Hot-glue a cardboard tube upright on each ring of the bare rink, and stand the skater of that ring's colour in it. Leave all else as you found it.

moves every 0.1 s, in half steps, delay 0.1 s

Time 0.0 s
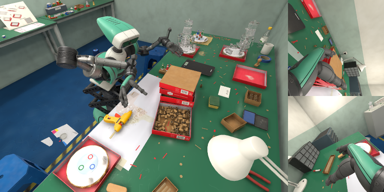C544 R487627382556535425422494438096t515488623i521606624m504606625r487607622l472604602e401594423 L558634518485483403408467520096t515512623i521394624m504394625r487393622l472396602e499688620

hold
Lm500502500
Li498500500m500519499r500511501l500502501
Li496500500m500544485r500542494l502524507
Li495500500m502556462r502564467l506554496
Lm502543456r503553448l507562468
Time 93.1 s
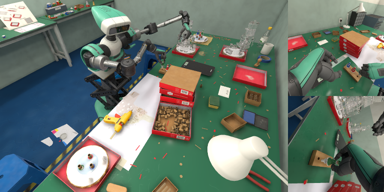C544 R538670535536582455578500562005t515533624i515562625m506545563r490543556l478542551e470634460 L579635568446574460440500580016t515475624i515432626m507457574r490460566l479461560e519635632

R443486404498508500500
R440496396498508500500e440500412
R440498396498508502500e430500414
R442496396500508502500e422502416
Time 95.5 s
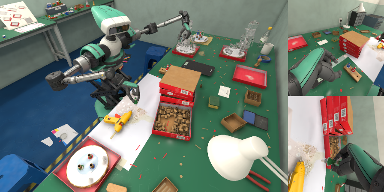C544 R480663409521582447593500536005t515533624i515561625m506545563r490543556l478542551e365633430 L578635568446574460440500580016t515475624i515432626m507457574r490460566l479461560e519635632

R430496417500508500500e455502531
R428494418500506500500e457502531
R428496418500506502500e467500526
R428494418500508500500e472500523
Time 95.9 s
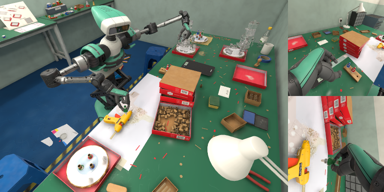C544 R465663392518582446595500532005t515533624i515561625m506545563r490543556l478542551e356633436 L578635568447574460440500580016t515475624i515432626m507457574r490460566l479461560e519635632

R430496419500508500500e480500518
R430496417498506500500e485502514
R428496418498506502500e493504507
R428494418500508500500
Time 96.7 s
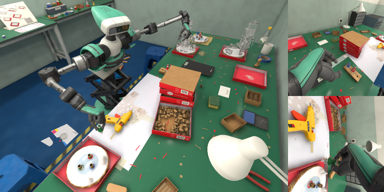C544 R435661358512582444598500522005t515533624i515561625m506545563r490543556l478542551e353634439 L578635568447574460440500580016t515475624i515432626m507457574r490460566l479461560e519635632

R430496419500506500500
R430496419500506500500
R437496427498506500500
R449496441498506500500
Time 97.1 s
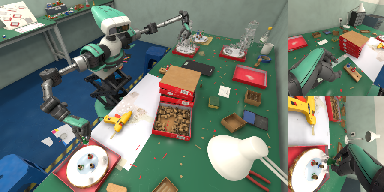C544 R420661342510582444598500518005t515533624i515561625m506545563r490543556l478542551e358634434 L578635568447574460440500580016t515475624i515432626m507457574r490460566l479461560e519635632

R465496462
R484498484
R496498496500502502500
hold
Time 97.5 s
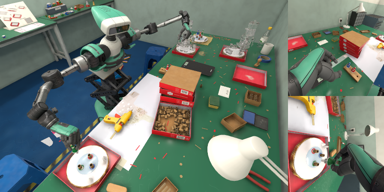C544 R414660335509582443599500516005t515533624i515561625m506545563r490543556l478542551e361634432 L578635568447574460440500580016t515475624i515432626m507457574r490460566l479461560e519635632

hold
hold
R501510488498500498500
R501522476498500496500
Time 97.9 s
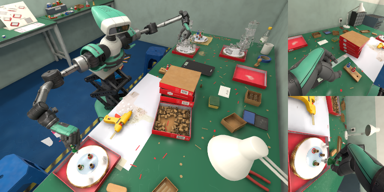C544 R414660335508582443599501515005t515533624i515561625m506545563r490543556l478542551e362634432 L578635568447574460440500580016t515475624i515432626m507457574r490460566l479461560e519635632

R502532466495500494500
R502536462495500493500
R502534464495500494500
R503526471496500496500
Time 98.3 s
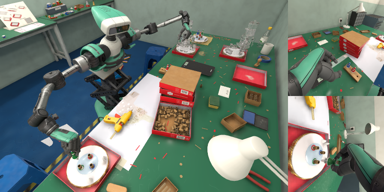C544 R415667328512580441599497515005t515533624i515561625m506545563r490543556l478542551e367635429 L578635568447574460440500580016t515475624i515432626m507457574r490460566l479461560e519635632

R500514484
hold
hold
hold
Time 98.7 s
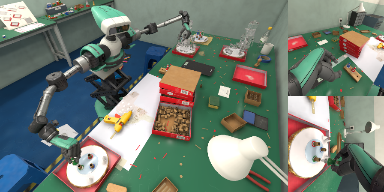C544 R415669325512579440599497516005t515533624i515561625m506545563r490543556l478542551e369635428 L578635568447574460440500580016t515475624i515432626m507457574r490460566l479461560e519635632

R500500500
R502504500
R502508502502500498500
R502512502
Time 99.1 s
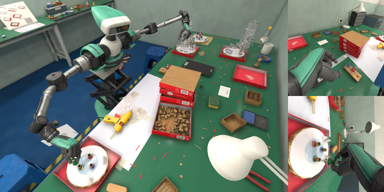C544 R415670325513579440599496515005t515533624i515561625m506545563r490543556l478542551e369635428 L578635568447574460440500580016t515475624i515432626m507457574r490460566l479461560e519635632

R500512502
R500510500
R500510500
R500510500
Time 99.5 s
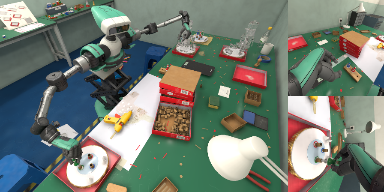C544 R415673325513579440599496515005t515533624i515561625m506545563r490543556l478542551e369635428 L578635568447574460440500580016t515475624i515432626m507457574r490460566l479461560e519635632

R500510500
R500510500
R500512502
R500510502
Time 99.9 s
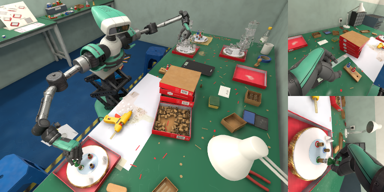C544 R415675325513579440599496515005t515533624i515561625m506545563r490543556l478542551e369636428 L578635568447574460440500580016t515475624i515432626m507457574r490460566l479461560e519635632

R500510500
R500510500
hold
R500500500
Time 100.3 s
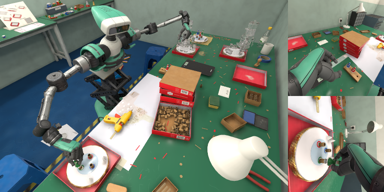C544 R415677325513579440599495515005t514533624i515562625m506545563r490543556l478542551e369636428 L578635568447574460440500580016t515475624i515432626m507457574r490460566l479461560e519635632

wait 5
Rt502512497i502487496
R498500500t501505499i501494499
Rt500499500i500501500
hold
